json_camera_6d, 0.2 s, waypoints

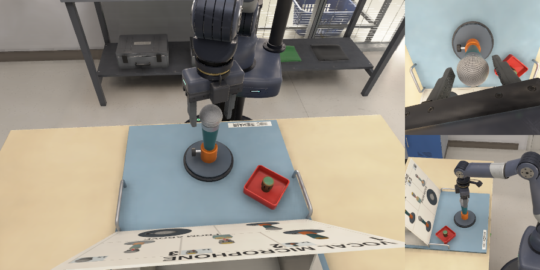R 18 -41 609, -2 66 75, 95 -23 23, 70. Camera 606, 2 -66 -75
{"arm": {"position": [0.018, -0.041, 0.609], "rotation": [-0.324, -0.715, 0.619, 0.946, -0.231, 0.228], "gripper": 0.070}}

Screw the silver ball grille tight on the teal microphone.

{"arm": {"position": [0.018, -0.047, 0.602], "rotation": [-0.324, -0.715, 0.620, 0.946, -0.231, 0.229], "gripper": 0.070}}
